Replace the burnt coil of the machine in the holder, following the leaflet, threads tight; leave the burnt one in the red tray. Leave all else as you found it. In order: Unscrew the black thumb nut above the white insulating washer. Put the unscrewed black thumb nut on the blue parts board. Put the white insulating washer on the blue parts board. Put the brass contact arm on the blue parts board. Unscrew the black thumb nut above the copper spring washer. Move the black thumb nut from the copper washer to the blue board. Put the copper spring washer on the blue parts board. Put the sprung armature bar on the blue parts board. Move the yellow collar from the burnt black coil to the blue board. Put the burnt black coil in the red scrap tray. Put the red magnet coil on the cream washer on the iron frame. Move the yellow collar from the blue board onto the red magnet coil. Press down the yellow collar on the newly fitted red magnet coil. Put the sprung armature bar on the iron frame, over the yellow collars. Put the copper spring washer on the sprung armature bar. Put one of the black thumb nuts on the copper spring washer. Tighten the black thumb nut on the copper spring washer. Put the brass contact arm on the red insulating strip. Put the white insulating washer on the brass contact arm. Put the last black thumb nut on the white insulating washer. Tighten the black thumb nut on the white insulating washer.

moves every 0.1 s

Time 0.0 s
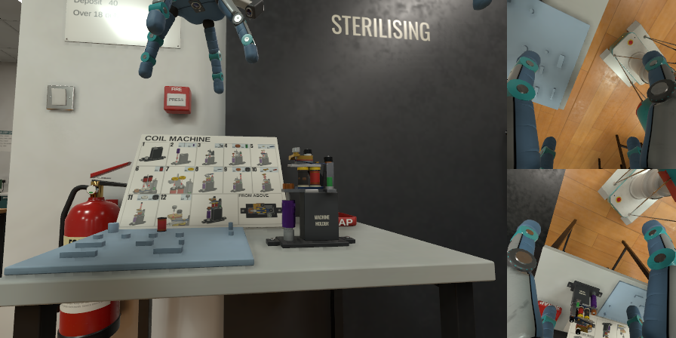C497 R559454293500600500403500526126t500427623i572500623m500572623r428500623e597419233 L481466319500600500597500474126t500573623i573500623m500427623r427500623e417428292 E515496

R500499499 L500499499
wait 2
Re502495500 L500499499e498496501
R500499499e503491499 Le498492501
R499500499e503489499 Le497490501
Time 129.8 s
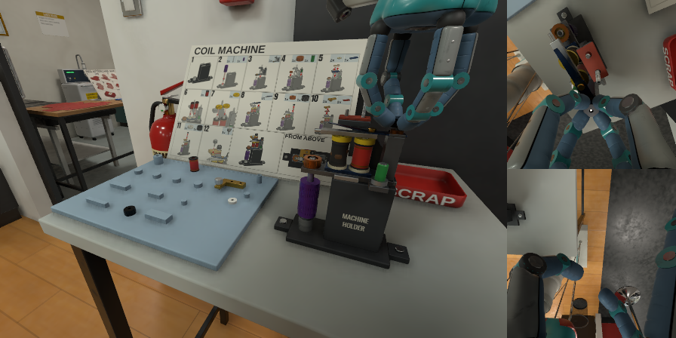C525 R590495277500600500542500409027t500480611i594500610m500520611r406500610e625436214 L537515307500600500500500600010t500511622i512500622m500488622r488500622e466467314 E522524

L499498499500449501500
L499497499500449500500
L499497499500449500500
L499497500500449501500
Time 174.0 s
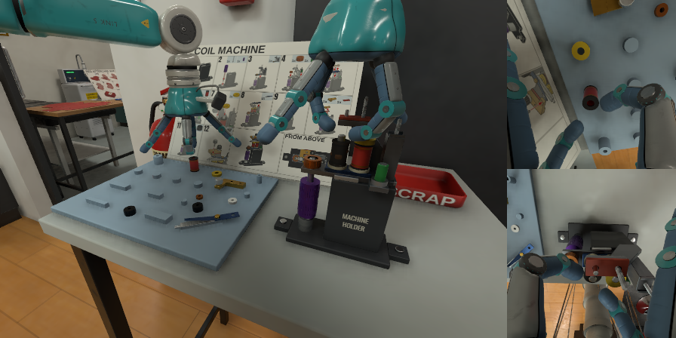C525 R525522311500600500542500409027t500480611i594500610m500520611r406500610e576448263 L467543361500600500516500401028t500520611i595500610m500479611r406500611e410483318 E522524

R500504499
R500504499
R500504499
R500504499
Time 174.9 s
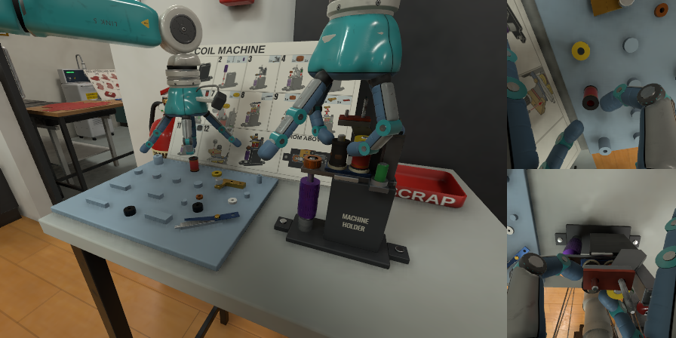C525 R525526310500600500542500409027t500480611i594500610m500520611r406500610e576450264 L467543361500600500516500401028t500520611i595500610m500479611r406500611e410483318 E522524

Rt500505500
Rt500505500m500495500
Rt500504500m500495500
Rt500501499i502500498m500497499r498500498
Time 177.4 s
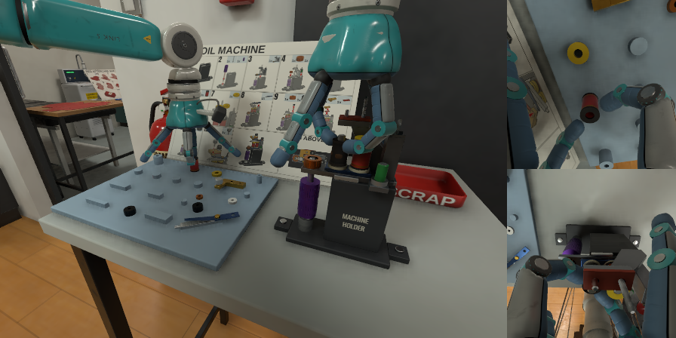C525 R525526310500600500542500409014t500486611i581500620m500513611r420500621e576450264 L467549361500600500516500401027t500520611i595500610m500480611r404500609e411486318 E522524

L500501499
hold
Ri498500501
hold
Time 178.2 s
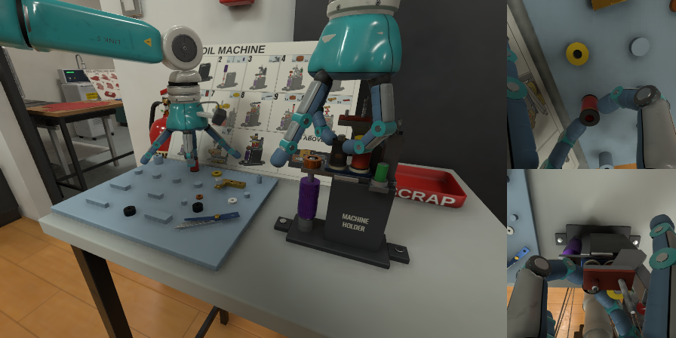C525 R525526310500600500542500409014t500486611i579500621m500513611r420500621e576450264 L467550361500600500516500401020t500517611i595500610m500483611r404500609e411486318 E522524

Lt500496500
Lt500498500m500501500
Lt500500499i501500499m500503498r501500501
Lt500498497i499500501m500507495r505500504
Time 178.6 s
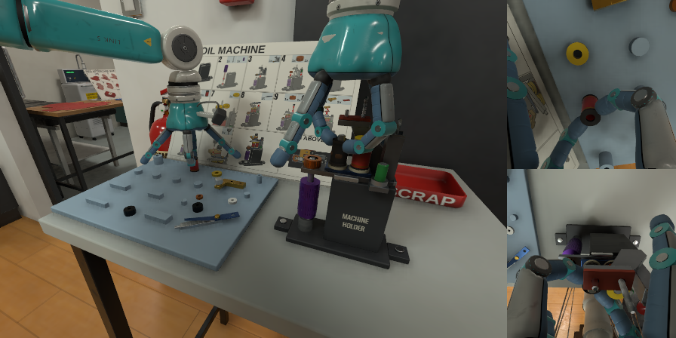C525 R525526310500600500542500409014t500486611i579500621m500513611r420500621e576450264 L467550361500600500516500401016t500514611i595500610m500485611r404500609e411486318 E522524

Lt500497497i496500504m500509494
Li494500505m500507495r505500504
Lt500495498i494500505m500507496r505500504
Li495500504r505500504
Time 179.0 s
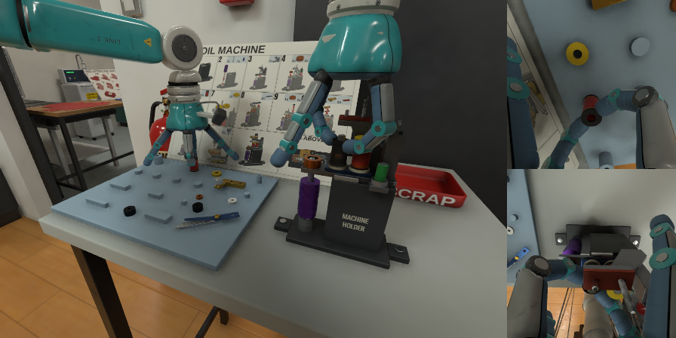C525 R525526310500600500542500409014t500486611i579500621m500513611r420500621e576450264 L467550361500600500516500401014t500515610i590500614m500487610r409500613e411486318 E522524

Li496500503r506500504
R499498499 L500497500i497500502r506500504
R499492499 L500491500t500496498m500507496r506500504
R499484499t500504497i499500500m500493496 L500482499r506500503
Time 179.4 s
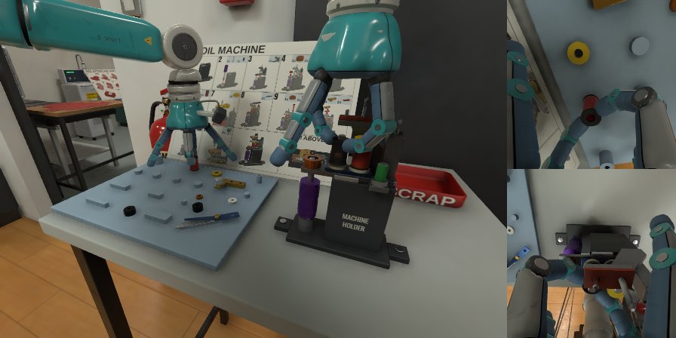C525 R525525310500600500542500409014t500486611i579500621m500513611r420500621e576450264 L467549362500600500516500401014t500514610i585500617m500487611r416500618e411486318 E522524

R500475499 L502473496500499500500t500497498i499500501
R500468499i498500501 L506466493500498500500i498500501
R504460502500497500500i497500501m500494496 L513461487500498500500i499500501m500506497r504500502
R511455506501494499500t500504498 L521459480500497500500r504500502
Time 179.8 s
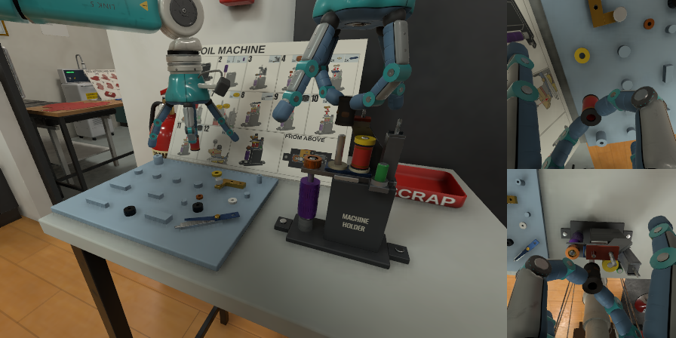C525 R525515311500600500542500409015t500486611i578500621m500513611r420500621e577444261 L469538360500600500518500402014t500514610i583500619m500487611r421500620e411480318 E522524

R523457514502492500500 L529459474500496500500i502500498
R534463521502490500500 L535461468499495501500
R543475527502488499500 L539464465499494501500
R548487530503486499500m500494497 L541468463500494500500
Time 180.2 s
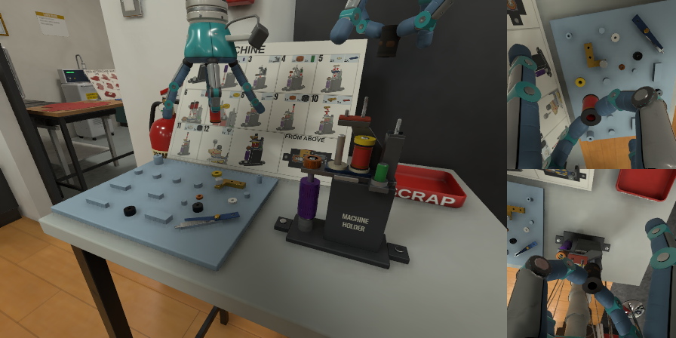C525 R540497320500600503556502417015t500486611i575500622m500513611r420500621e581441259 L485519346500600500526500403014t500514610i581500620m500487611r424500622e418472320 E522524

R549500531503485499500 L541472462500494500500
R547511530503485499500 L542476461500494500500
R543524528503485498500 L543480460500494500500
R539534525504485498500 L544484459499495500500
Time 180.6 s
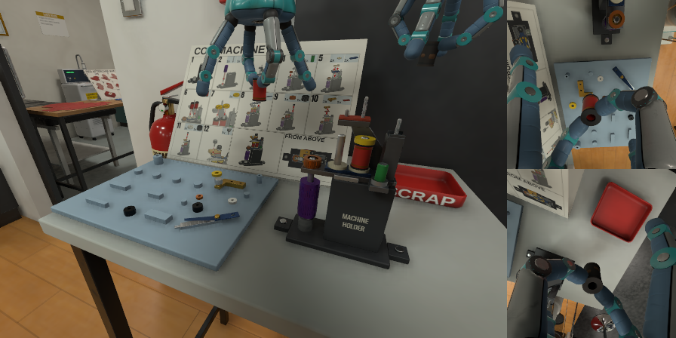C525 R561502334501600507573504432015t500486611i575500622m500513611r420500620e585450261 L504509329500600500534500406014t500514610i580500620m500487611r424500622e434467321 E522524

R533542521504486498500 L542491461499495500500
R527547517503487498500 L538497464500496500500
R519549512502488498500 L530506472500497500500
R512549508502490498500 L521514480
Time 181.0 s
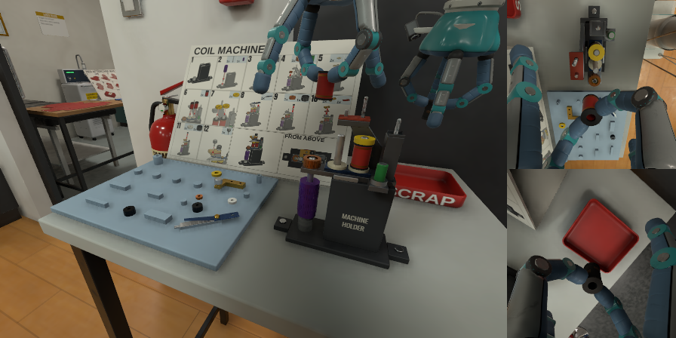C525 R572520341501599511584505446015t500486611i575500622m500513611r420500621e587464264 L519507316500600500539500408014t500514610i580500620m500487611r424500622e450466319 E522524

R507544504502492499500 L512517488500499499500
R503536502502494499500 L504515495
R501527500 L500509498
R500520499501499500500
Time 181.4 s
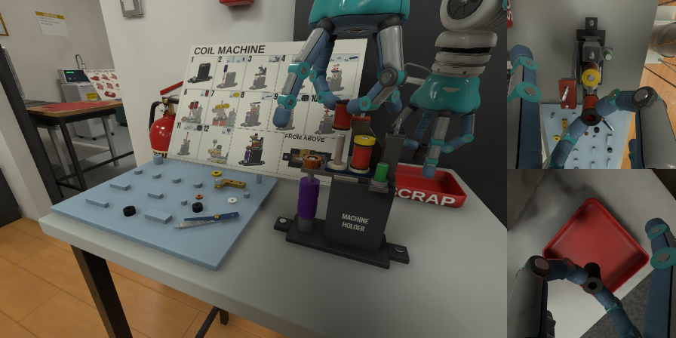C525 R575540343502599513590505456015t500486611i575500622m500513611r420500621e587474265 L524515312500600500541500409014t500514610i580500620m500487611r424500622e453470319 E522524

R500510499
hold
hold
hold
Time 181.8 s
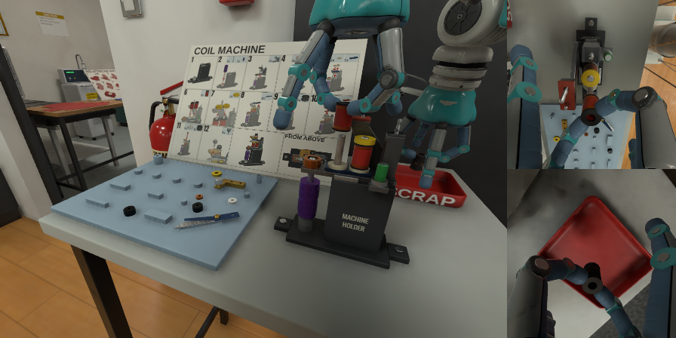C525 R575543343501599514590505456015t500486611i575500622m500513611r420500620e587475265 L524515312500600500541500409014t500514610i580500620m500487611r424500622e453470319 E522524

hold
hold
R500497499
hold
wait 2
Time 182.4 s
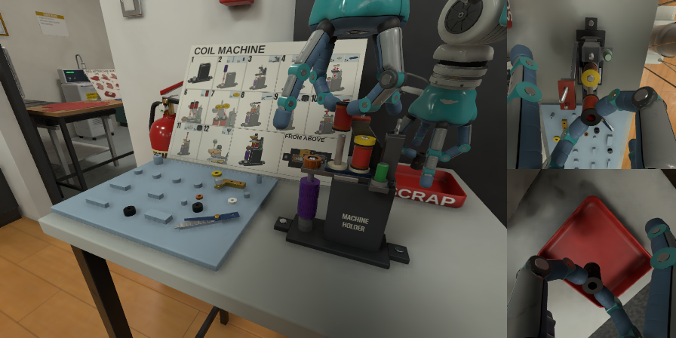C525 R575543343501599514590505456015t500486611i575500622m500513611r420500621e587475265 L524515312500600500541500409014t500514610i580500620m500487611r424500622e453470319 E522524

R500499499500502500500t500503498i501500500m500495497r495500497
R500499499500505500500i503500499m500496497r494500496
R500499499500507501500t500502498i505500498m500496498r494500496
R500499499500508501500i505500497m500497498r494500496
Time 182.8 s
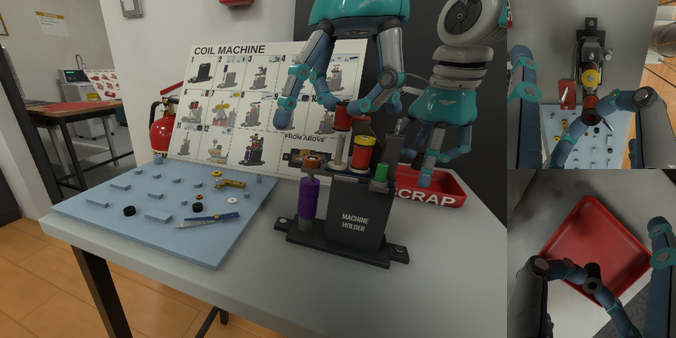C525 R575543343501599514587506450015t500486611i578500621m500514611r417500619e587475265 L524515312500600500541500409014t500514610i580500620m500487611r424500622e453470319 E522524

R499500499500509501500t500502499i506500497r494500496
R499500499500509501500i505500497
R500499499501508501500t500502499i505500497r496500497
R500499499501508501500m500497499
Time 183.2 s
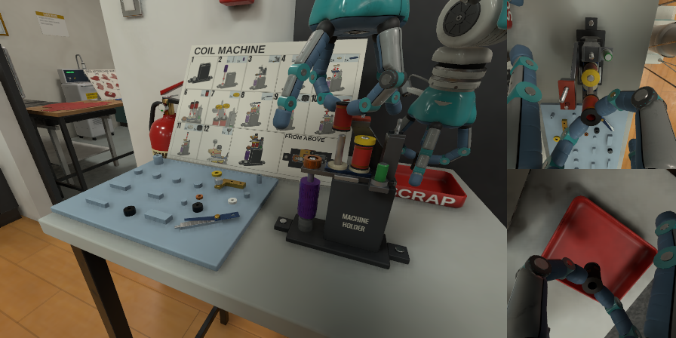C525 R575544343502599514579507439015t500485611i584500618m500514611r412500615e587475265 L524515312500600500541500409014t500514610i580500620m500487611r424500622e453470319 E522524

R500500499500507501500i503500498r498500498
R500502499m500498499r498500498
R500503499i502500499m500497498
R500504499
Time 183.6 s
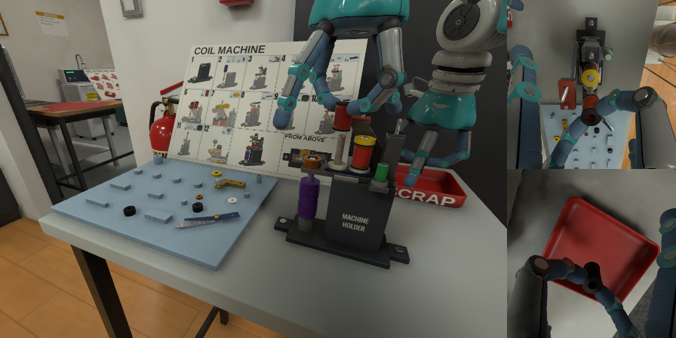C525 R575545343502599513575508435015t500485611i587500616m500514611r413500616e587476265 L524515312500600500541500409014t500514610i580500620m500487611r424500622e453470319 E522524

R499504499r496500497
R499504499
R500504499
R501504499
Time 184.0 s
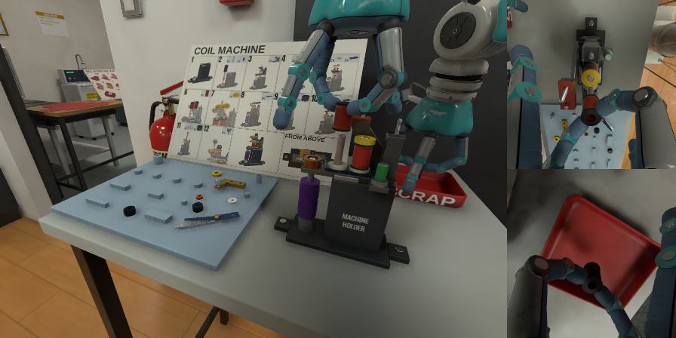C525 R575547343502599513575508435015t500485611i587500615m500514611r411500615e586478265 L524515312500600500541500409014t500514610i580500620m500487611r424500622e453470319 E522524

R500503499
R500503499
R500504499
R500504499
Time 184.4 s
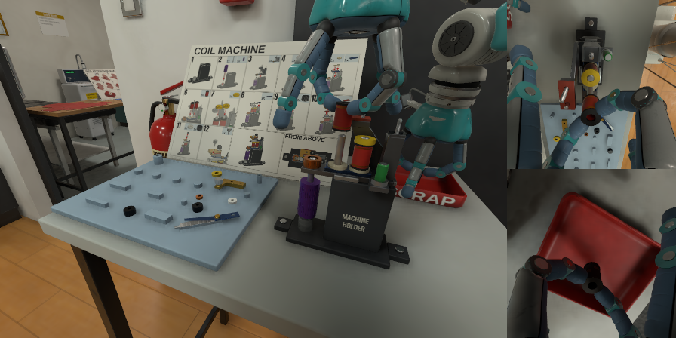C525 R576550343502599513575508435015t500485611i587500615m500514611r410500614e586479265 L524515312500600500541500409014t500514610i580500620m500487611r424500622e453470319 E522524

R499504499
R499504499
R499504499
R500503499
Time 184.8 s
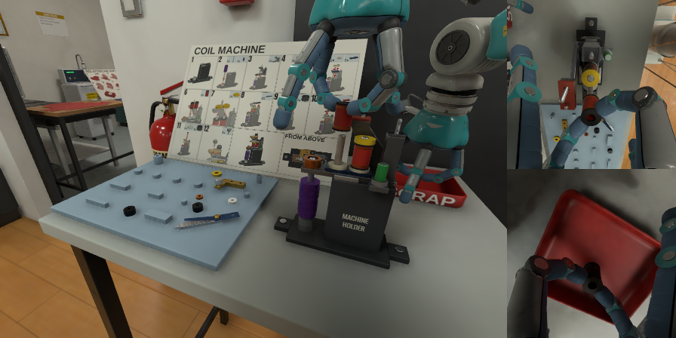C525 R575552342502599513575508435015t500485611i587500615m500514611r410500614e585481266 L524515312500600500541500409014t500514610i580500620m500487611r424500622e453470319 E522524

R500502499
hold
hold
hold
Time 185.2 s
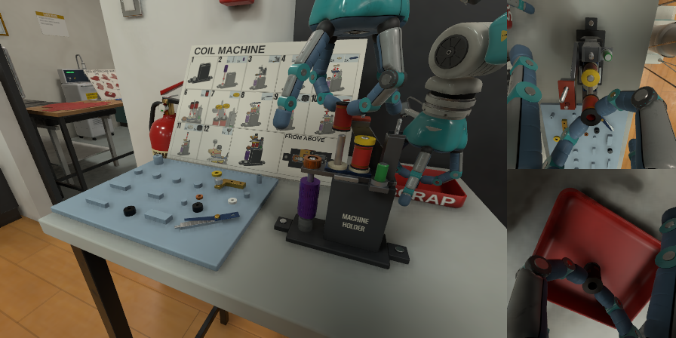C525 R575553342502599513575508435015t500485611i587500615m500514611r410500614e585481266 L524515312500600500541500409014t500514610i580500620m500487611r424500622e453470319 E522524

L500499500
L501500500
L501502499
L501504499
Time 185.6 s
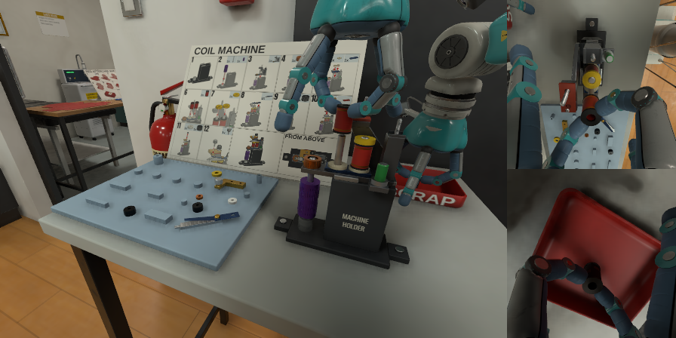C525 R575553342502599513575508435015t500485611i587500615m500514611r410500614e585481266 L524516312500600500541500409014t500514610i581500620m500487611r424500622e453470319 E522524

L500504499
L499504499
L499504499
L500504499
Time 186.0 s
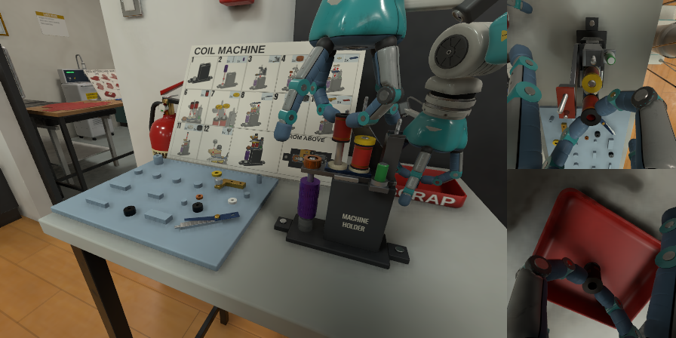C525 R575553342502599513575508435015t500485611i587500615m500514611r410500614e585481266 L524518312500600500541500409014t500514610i581500620m500487611r424500622e453471319 E522524

L500504499
L500505499
L499504499
L499504499
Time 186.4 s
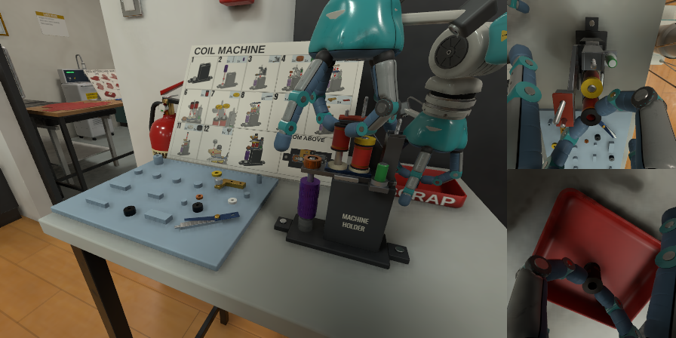C525 R575553342502599513575508435015t500485611i587500615m500514611r410500614e585481266 L524521312500600500541500409014t500514610i581500620m500487611r424500622e453473319 E522524

L500504499
L500504499
L500504499
L499504499
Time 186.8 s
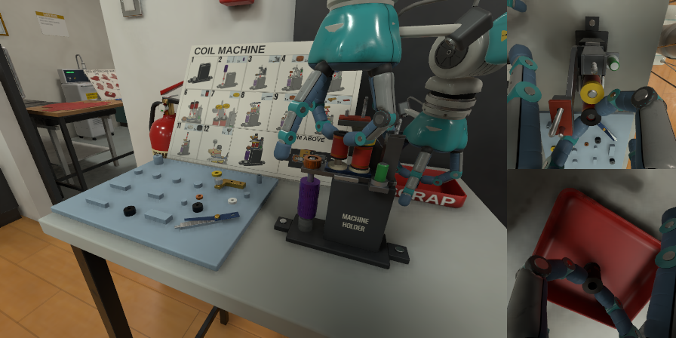C525 R575553342502599513575508435015t500485611i587500615m500514611r410500614e585481266 L524523312500600500541500409014t500514610i581500620m500487611r424500622e453474319 E522524

L499504499
L500504499
L500504499
L500503499
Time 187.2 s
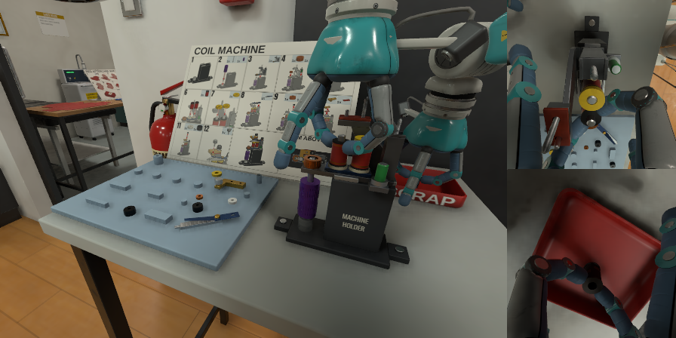C525 R575553342502599513575508435015t500485611i587500615m500514611r410500614e585481266 L524525312500600500541500409014t500514610i581500620m500487611r424500622e453475319 E522524

L499502499
hold
L500498499
hold
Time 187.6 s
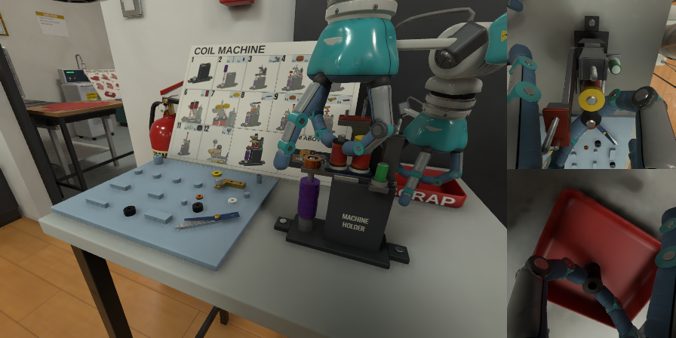C525 R575553342502599513575508435015t500485611i587500615m500514611r410500614e585482266 L524526312500600500541500409014t500514610i581500620m500487611r424500622e453475319 E522524

hold
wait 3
Rt500501499m500499499r499500499 Lt500498499i502500499m500504497
Rt500501500m500499500r499500500 L499499500t500499500i501500500m500501500
Rt500499500m500501500 Lt500501500m500499500
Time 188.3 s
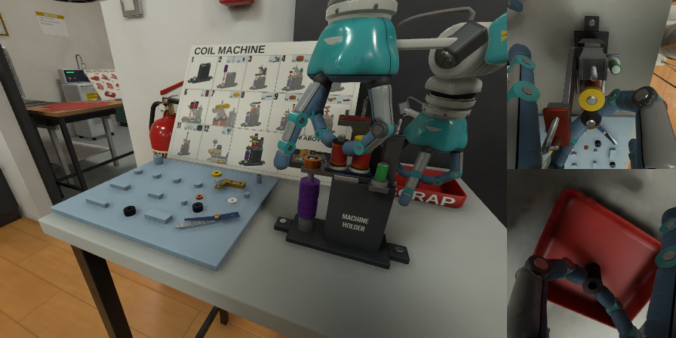C525 R575553342502599513575508435016t500485611i587500615m500514611r411500614e585481266 L524526312500600500541500409014t500514610i581500620m500487611r424500622e453475319 E522524

Rt500497500m500502500r499500500 Lt500503500m500497500
Rt500496500m500504500 L500499499t500504500i499500500m500496500
Rt500494500i502500499m500507500r499500499 Lt500505500i502500499m500494500r496500498
Rt500496500i505500496r497500498 Li509500494r489500494
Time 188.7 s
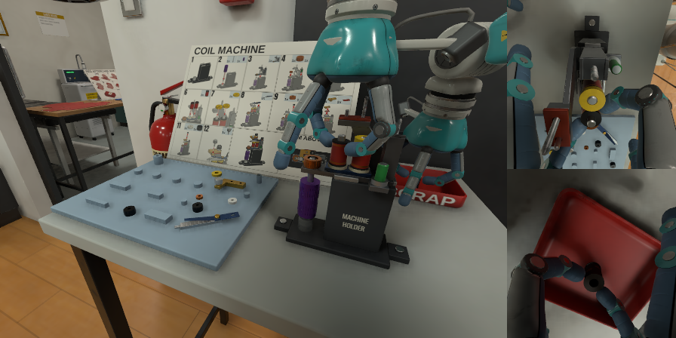C525 R575553342502599513575508435023t500481611i588500615m500518611r410500614e585481266 L524526312500600500541500409022t500518610i581500620m500483611r424500622e453475319 E522524

Ri506500495 Li510500493r488500493
Rr496500497 Li509500493r489500493
Ri505500495r497500497 Lt500500501i506500495r490500493
Rr497500497 Li506500495r492500494
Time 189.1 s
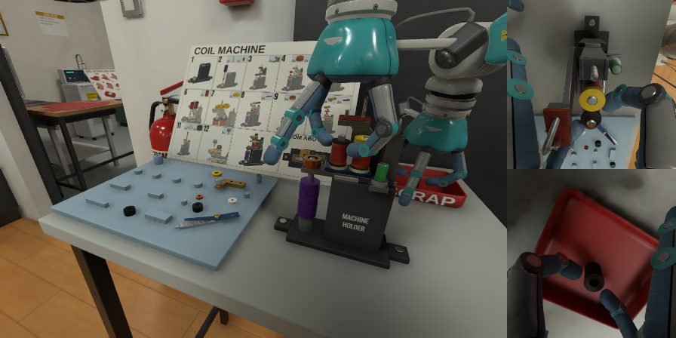C525 R575553342502599513575508435030t500479611i590500613m500522611r408500612e585481266 L524526312500600500541500409027t500521611i589500615m500480611r411500614e453475319 E522524

Rr497500497 Li505500496r493500495
R500495499i505500496 L499496499i503500497
R500486499r496500497 L499490499i503500497
R500475497i504500496 L500482499i503500497
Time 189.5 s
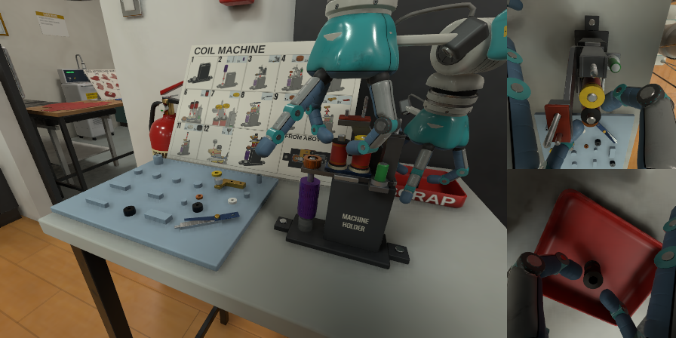C525 R576551342502599513575508435030t500479611i594500611m500522611r409500613e586480265 L524524312500600500541500409027t500520611i591500613m500480611r404500609e453475319 E522524

R500466491499500500500 L500477499
R502460482i502500498r497500497 L494479504500501500500i504500497
R504457472498500500500i503500497r497500497 L482488517500504500500
R506455463497500501500 L470499530500507500500
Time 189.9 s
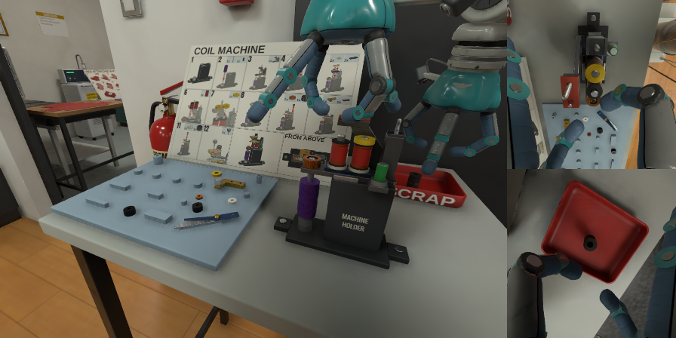C525 R577535336502599512575507435030t500479611i594500611m500522611r406500611e596467261 L521516315500600500538500408027t500520611i593500612m500480611r404500609e449471320 E522524

R507455457496500501500r498500498 L462509537500510500500i503500497
R508457453496500500500 L459515540500513500500i503500497
R508459450496500500500 L459519539501514500500
R508461449495501501500r498500498 L460522539501515500500
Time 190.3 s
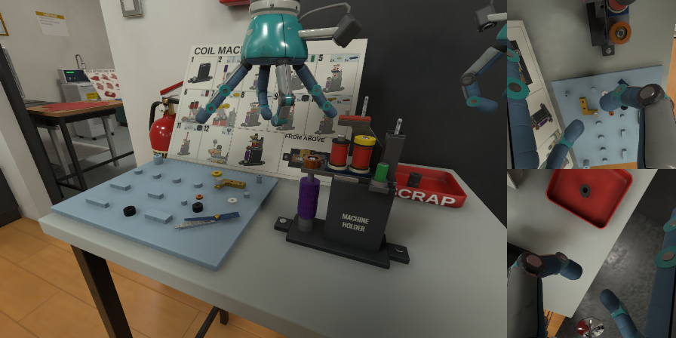C525 R580516316502600508575504435030t500479611i594500611m500522611r407500612e611452247 L504523332500600500521500402027t500520611i594500611m500480611r404500609e433474321 E522524

R509463448495501501500 L461524539500515500500
R509465448496500501500r498500498 L463525537500514499500
R508467449496500501500r498500498e518480461 L465527534501513500500
R507471453r498500498e515483463 L469528529501511500500
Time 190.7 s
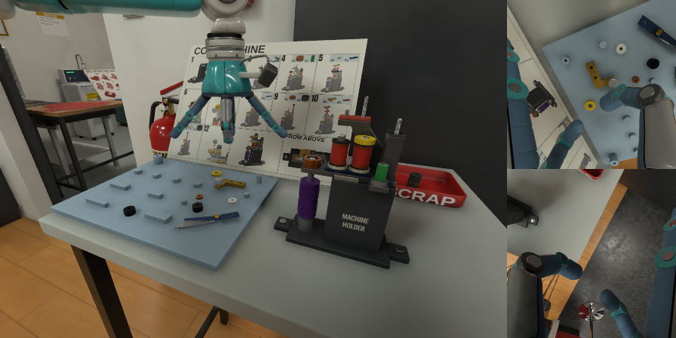C525 R584501294500600503575501434030t500479611i594500611m500522611r408500613e621442230 L487534349500600500500500400027t500520611i594500611m500480611r404500609e421480320 E522524

R507478458497500500500r498500498e513489467 L476527522501509500500
R506487466 L484525515500506500500
R504498478 L492523508500503500500
R502505488r496500497 L498517502
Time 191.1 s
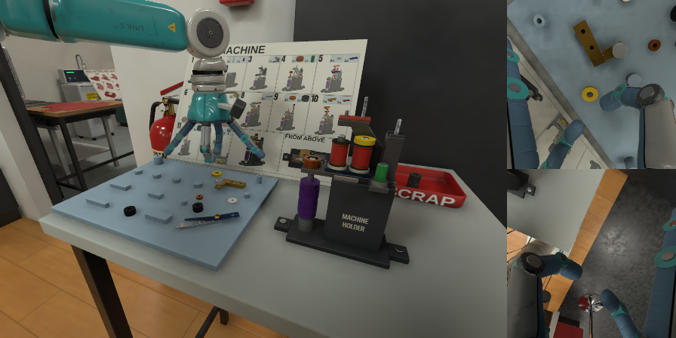C525 R587496280501600500575500434030t500479611i594500611m500522611r410500614e626439218 L479546356500600499490499400027t500520611i594500611m500480611r404500609e418485320 E522524

hold
L500500499
Rr497500497
Rr497500497
R500499499r497500497
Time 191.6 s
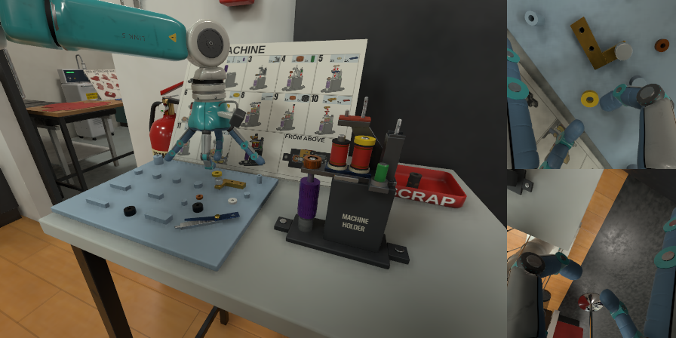C525 R587497278501600500575500434030t500479611i594500611m500522611r407500611e626440217 L479549356500600500490500400027t500520611i594500611m500480611r404500609e418486320 E522524

hold
R500500499
hold
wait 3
L500500500
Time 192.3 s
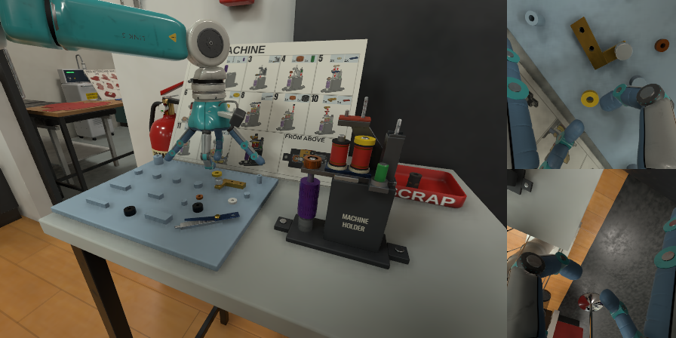C525 R587497278500600500575500434030t500479611i594500611m500522611r407500611e626440217 L479549356500600500490500400027t500520611i594500611m500480611r404500609e418486319 E522524

L500501500
L500503499
L500503499
L499504499
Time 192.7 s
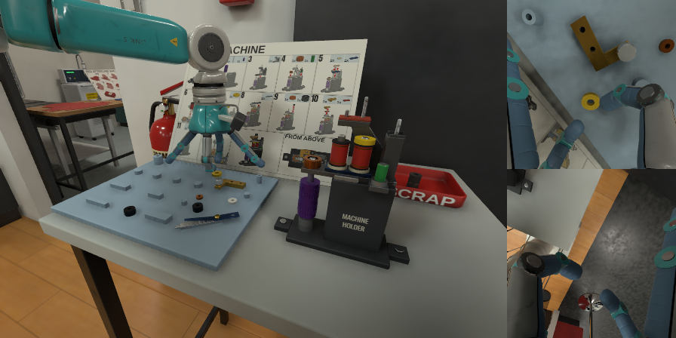C525 R587497278500600500575500434030t500479611i594500611m500522611r407500611e626440217 L480550356500600500490500400027t500520611i594500611m500480611r404500609e419487319 E522524

L499504499
L500504499
L500503499
L500503499
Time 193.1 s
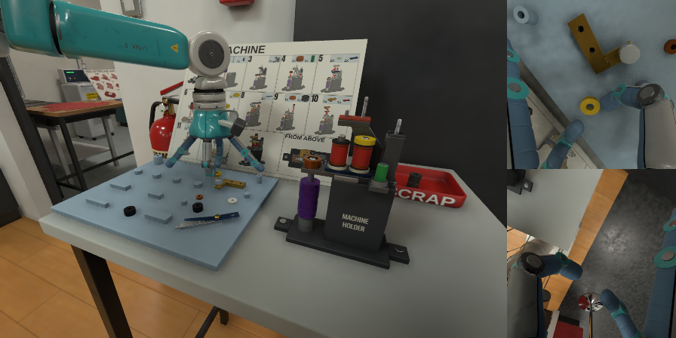C525 R587497278500600500575500434030t500479611i594500611m500522611r407500611e626440217 L479553356500600500490500400027t500520611i594500611m500480611r404500609e419488319 E522524

L500504499
L500504499
L500503499
L500503499
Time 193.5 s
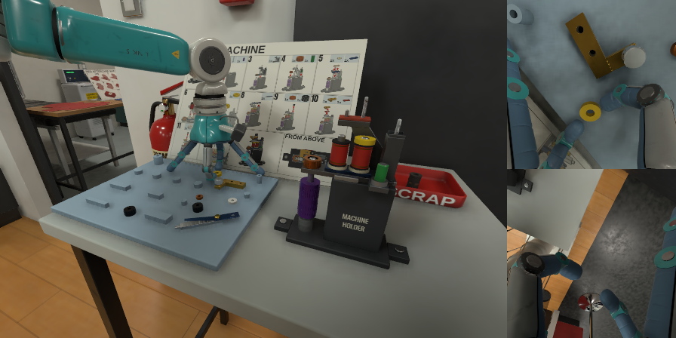C525 R587497278500600500575500434030t500479611i594500611m500522611r407500611e626440217 L480555356500600500490500400027t500520611i594500611m500480611r404500609e419489319 E522524

L499504500
L500498499
L499498499
hold
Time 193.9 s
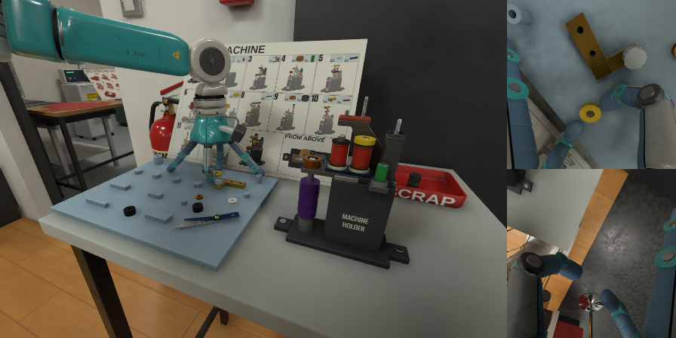C525 R587497278500600500575500434030t500479611i594500611m500522611r407500611e626440217 L480555356500600500490500400027t500520611i594500611m500480611r404500609e419490319 E522524

hold
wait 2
Lt500497500m500503500
Lt500495500m500505500
hold
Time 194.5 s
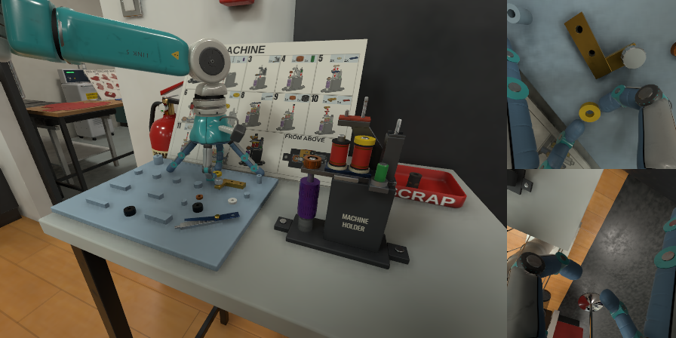C525 R587497278500600500575500434030t500479611i594500611m500522611r407500611e626440217 L479555356500600500490500400023t500518611i594500611m500481611r404500609e419490319 E522524

Lt500496500m500505500
Lt500496500m500505500
Lt500499499i502500498m500503499
L500499500t500497497i500500499m500506496r502500502
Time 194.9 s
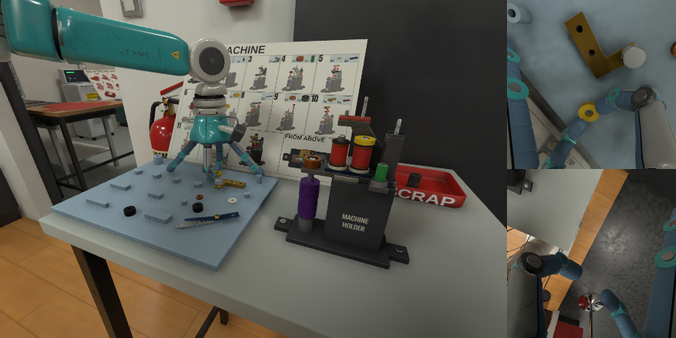C525 R587497278500600500575500434030t500479611i594500611m500522611r407500611e626440217 L479555356500600500490500400016t500514612i594500611m500485612r404500609e419490319 E522524

Lt500496496i497500502m500508494r505500504
Li495500504r505500505
Lt500494497i495500504m500508495r505500504
Lr505500504
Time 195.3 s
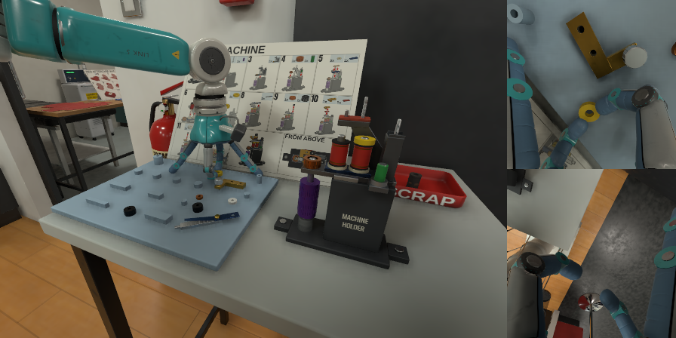C525 R587497278500600500575500434030t500479611i594500611m500522611r407500611e626440217 L480555357500600500490500400016t500515611i589500614m500485611r408500612e419490319 E522524

Li496500503r507500505
Li496500503
L500499499
L500494499
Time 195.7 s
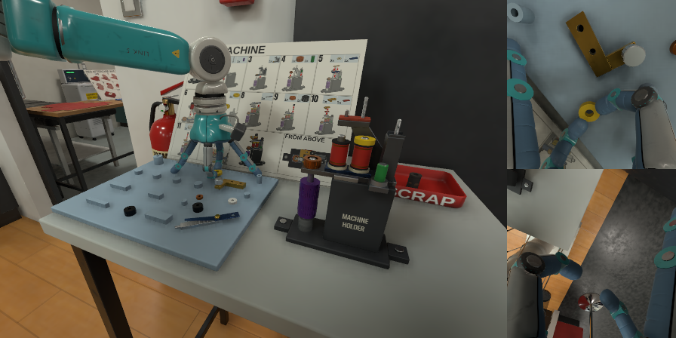C525 R587497278500600500575500434030t500479611i594500611m500522611r407500611e626440217 L479554356500600500490500400016t500515611i588500616m500485611r412500616e419489319 E522524

L500486499
L503475496500499499500t500495497m500507496r502500501
L507468492500497500500t500497498m500504498r498500499
L513463485500494500500i501500499r496500497
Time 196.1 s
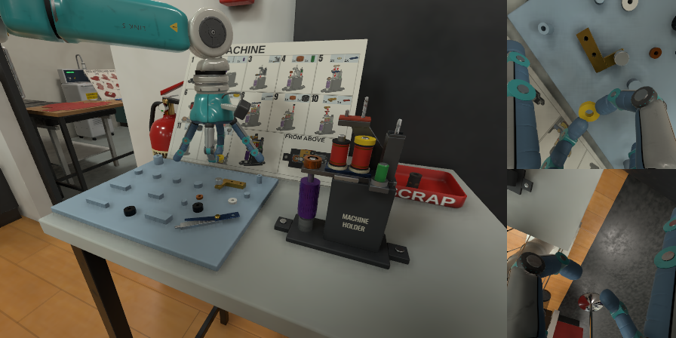C525 R587497278500600500575500434030t500479611i594500611m500522611r407500611e626440217 L482543354500600500494500400016t500515611i585500617m500485611r418500619e419485320 E522524

L521460478500491500500t500498498i502500498r494500496
L528460471500489500500i503500498r494500496
L533462465500487500500i504500497
L536465462500486501500t500497498
